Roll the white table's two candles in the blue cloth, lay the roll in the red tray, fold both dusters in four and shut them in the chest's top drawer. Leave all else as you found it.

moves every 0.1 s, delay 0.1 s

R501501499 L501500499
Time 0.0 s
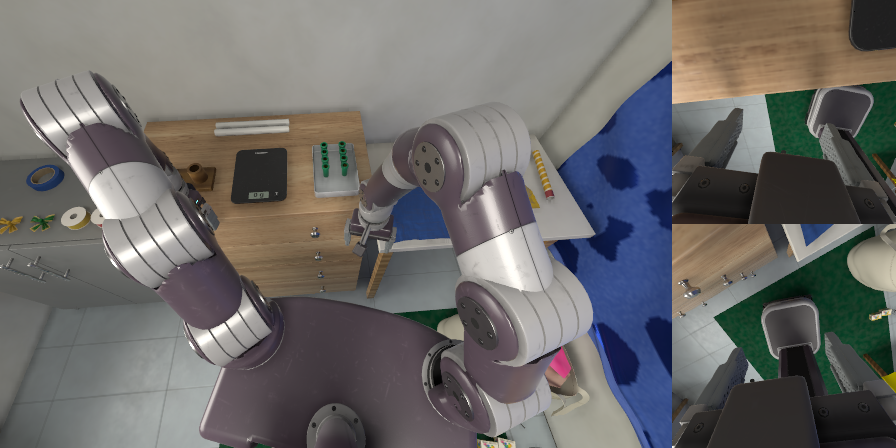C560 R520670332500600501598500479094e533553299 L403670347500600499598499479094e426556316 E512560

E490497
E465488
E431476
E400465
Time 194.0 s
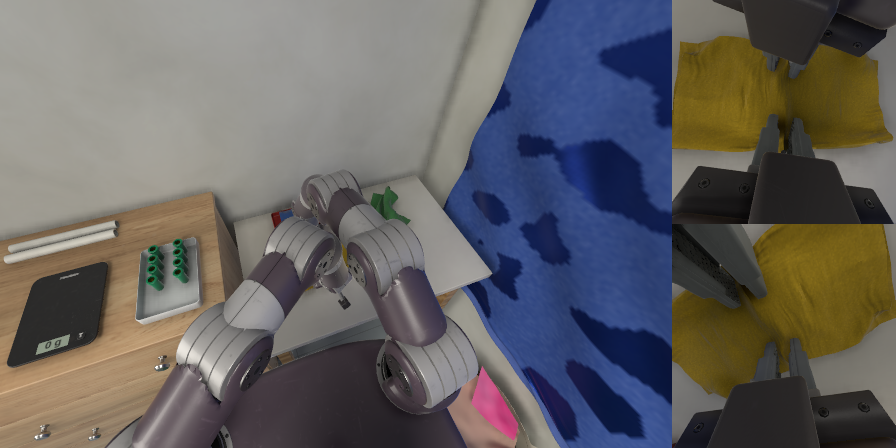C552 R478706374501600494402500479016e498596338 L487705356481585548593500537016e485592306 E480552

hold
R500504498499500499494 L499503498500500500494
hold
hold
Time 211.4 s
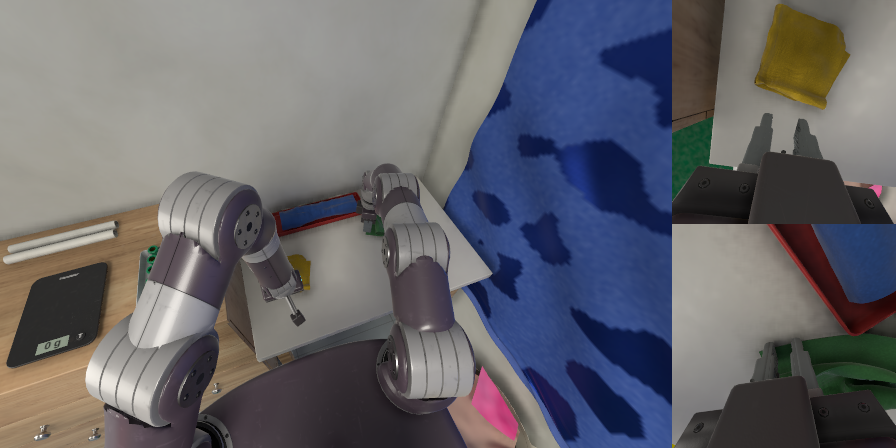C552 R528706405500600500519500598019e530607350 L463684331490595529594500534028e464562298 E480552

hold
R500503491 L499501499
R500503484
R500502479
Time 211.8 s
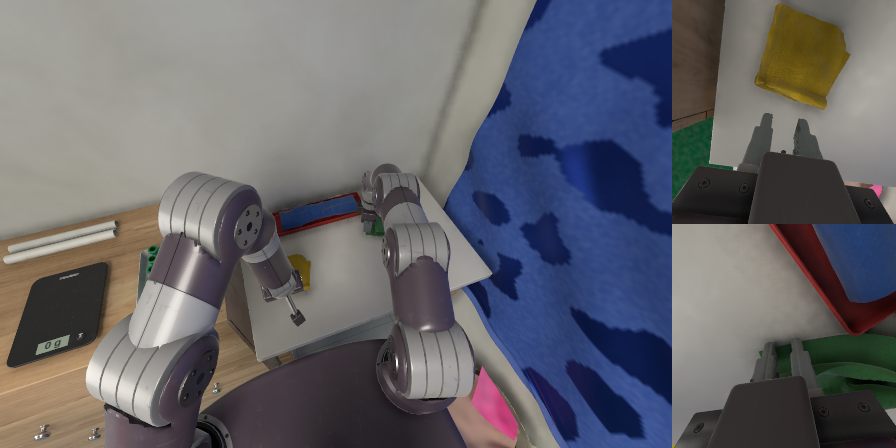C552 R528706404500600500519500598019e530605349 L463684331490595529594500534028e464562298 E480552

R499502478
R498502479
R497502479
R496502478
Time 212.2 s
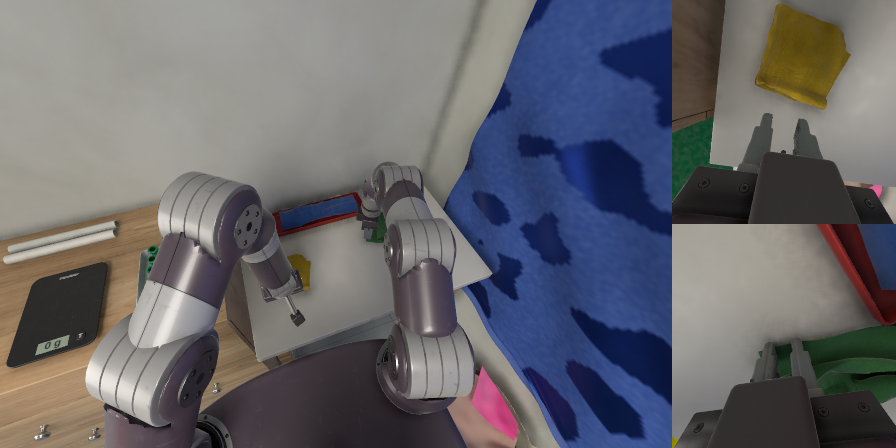C552 R528706396500600501519499598019e530598347 L463684331490595529594500534028e464562298 E480552

R496502477
R495502477
R494502477
R492502477
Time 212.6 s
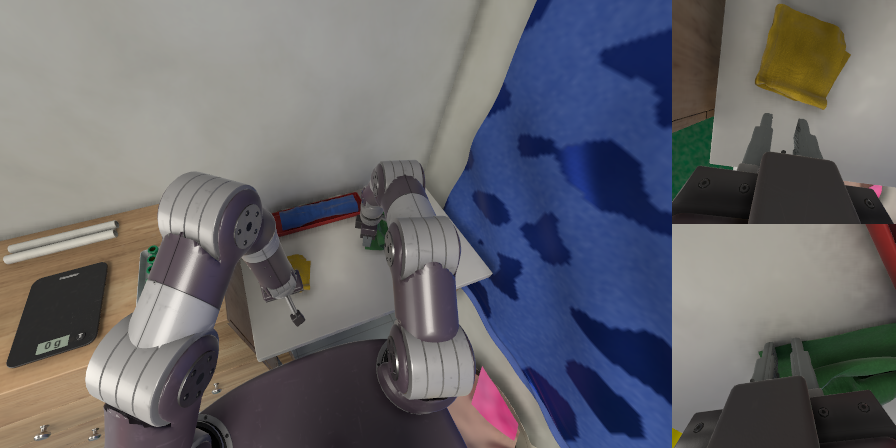C552 R526706389500600501519499598019e529595346 L463684331490595529594500534028e464562298 E480552

R490502477
R489502477
R488502476
R486502477
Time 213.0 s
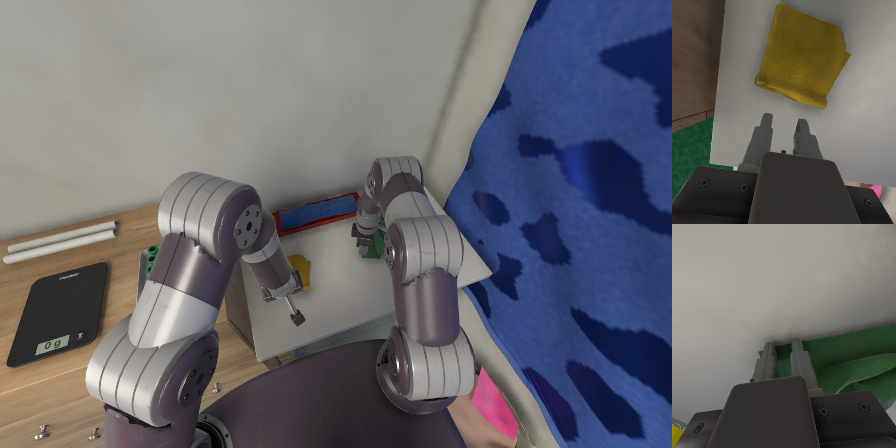C552 R522706380500600501519499598019e526590343 L463684331490595529594500534028e464562298 E480552

R486502479
R485502480
R485502481
R485502482
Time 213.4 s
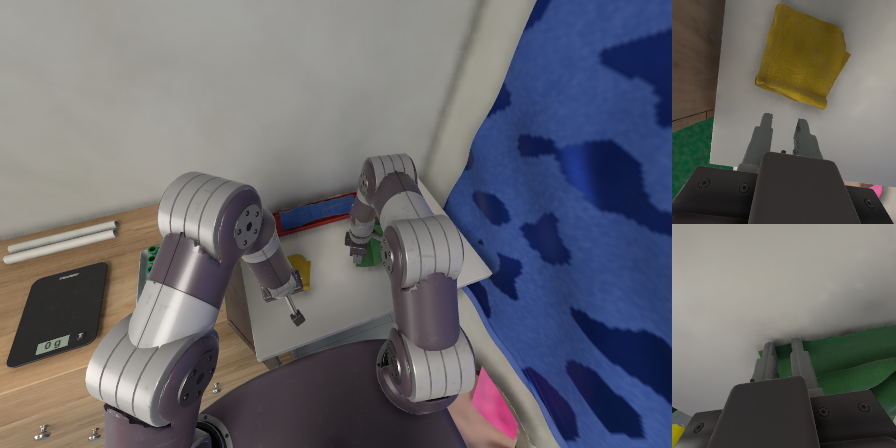C552 R516706371500600501519500598019e520587340 L463684331490595529594500534028e464562298 E480552

R485502484
R485502485
R485502485
R485502486500500500500
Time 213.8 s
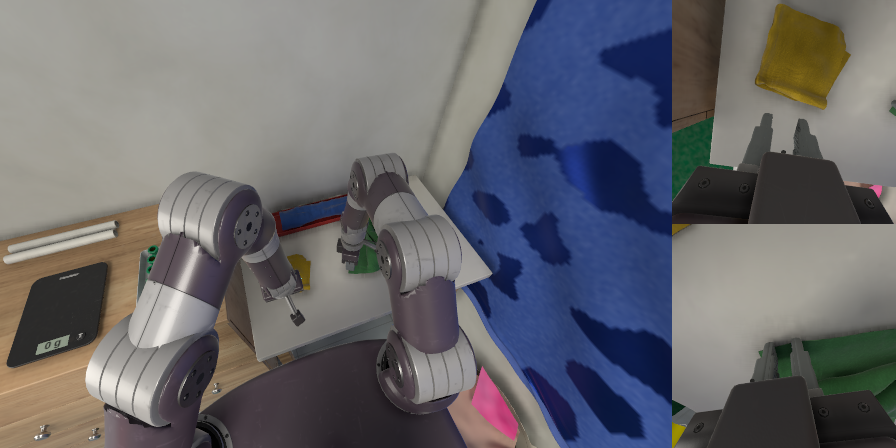C552 R510706366500600500519500598019e517586338 L463684331490595529594500534028e464562298 E480552

R485502487
R486502488
R487502489
R491502492
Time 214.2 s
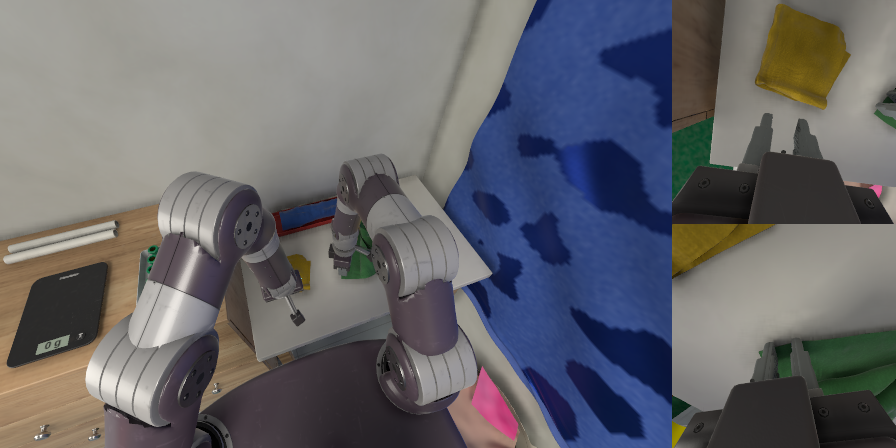C552 R504706361500600501519499598019e512585336 L463684331490595529594500534028e464562299 E480552

R496502496
hold
hold
R500490499
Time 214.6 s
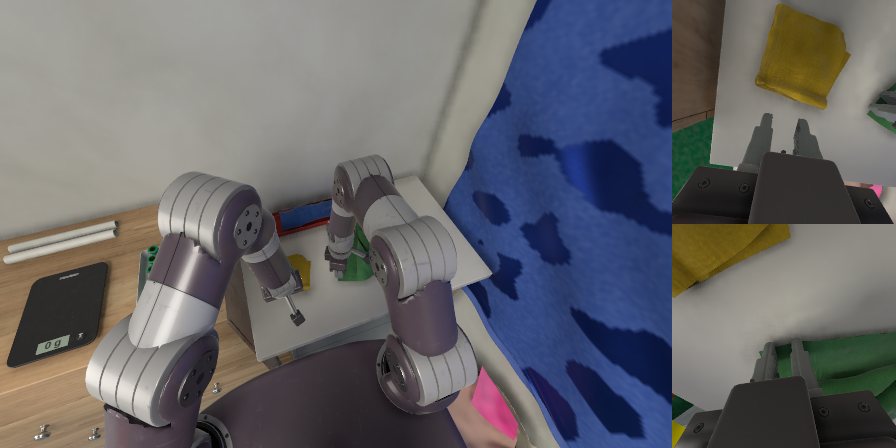C552 R502706360500600501519500598019e510585335 L463684331490595529594500534028e464562298 E480552

R500478499
R501474499500498500500
R504476499500496500503
R510478501500493500500
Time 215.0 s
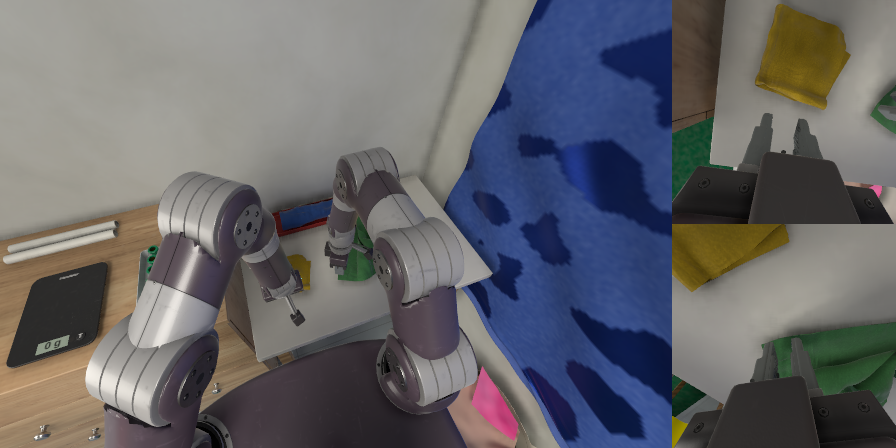C552 R503698359500600501517500598019e512576332 L463684331490595529594500534028e464562298 E480552

R517479503500489500504 L500501499
R526480505499487500500 L503501499500499498500
R534482506499486500503 L506502498500499495500
R538486507500485499500 L508502498500500494500
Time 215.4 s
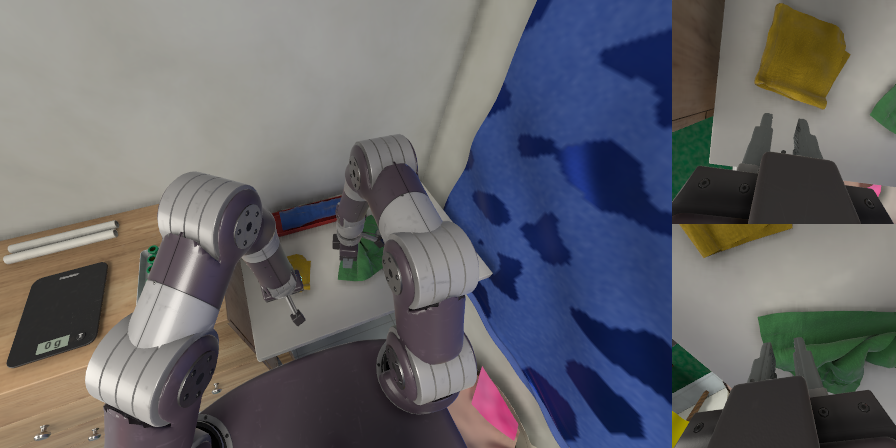C552 R512688361499600500501500600028e521569330 L464684331492595529594498534028e464562298 E480552

R539490508500485499500 L509502498500500493500
R537495508500485499500 L510503500500500492500
R535498509500486500500 L512503501499500492500e495503497
R533500509500486500500 L513502502499500493500
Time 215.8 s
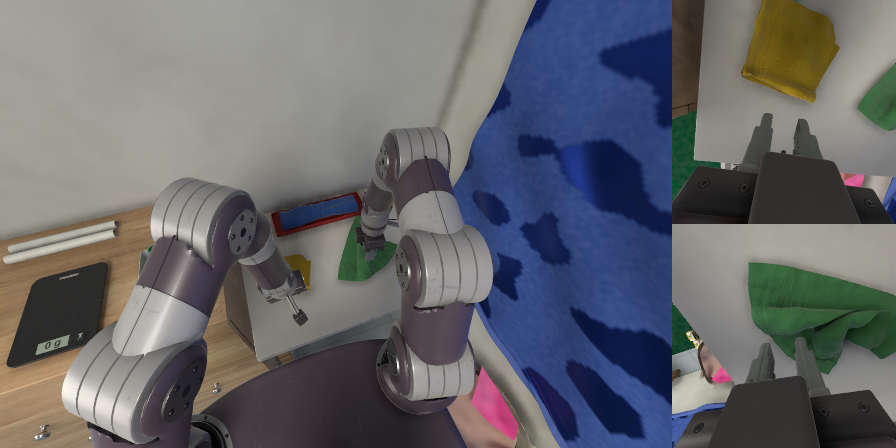C552 R528684365500600500479500598028e531567331 L468685331502596529593488535028e462563296 E480552

R531501508500487499500 L514503503498499494500
R529501508501488499500 L514503506497498496500
R528501508501488499500 L513502507496497498500
R526501508500489500500 L513502508496497499500
